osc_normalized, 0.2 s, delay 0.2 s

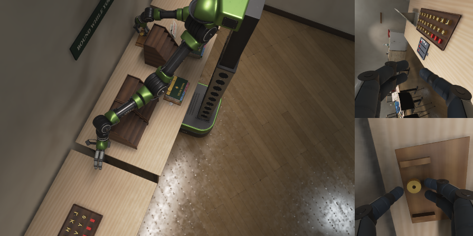R 558 -134 35, 0 0 -100, -100 2 0, 34, tips 0 -26 145, 12 25 146, -12 25 147. L 358 923 300, -19 91 -37, 13 -35 -93, 18, tips 0 18 146, 12 -17 147, -12 -17 147. Base. Camera -12 1059 1723, 5 -35 -94, -94 -33 7

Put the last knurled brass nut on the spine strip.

[0.000, 0.000, 0.000, 0.000, 0.000, 0.000, 0.76, 0.000, 0.060, 0.000, 0.000, -0.060, 0.000, 0.000, -0.019, -0.003, 0.000, 0.000, 0.000, 0.000, 0.000, 0.000, 0.72, 0.000, 0.000, 0.000, 0.000, 0.000, 0.000, 0.000, 0.000, 0.000, 0.000, 0.000, 0.000]
